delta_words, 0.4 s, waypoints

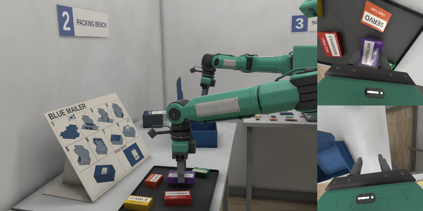R 232 297 1704, -18 98 3, 33 3 95, 50. L 58 413 964, -1 100 0, 16 0 99, 54. Base. Camera 449, -1 19 98, 100 4 0

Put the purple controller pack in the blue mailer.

R right 1 L up 30 tipaway 0 close 10 B500500500
